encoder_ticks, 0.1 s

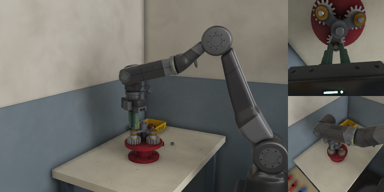R joints -4 34 71 0 76 -61, 597 -30 953, 0 0 -100, -91 42 0, 16. Torso joints 349. Base. Camera 103 1085 1347, 36 -91 -21, -93 -37 -1
2006,2430,2853,2049,2910,1352,16,349,0,0,2048

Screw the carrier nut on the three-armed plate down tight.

2006,2430,2852,2049,2911,1625,0,349,0,0,2048
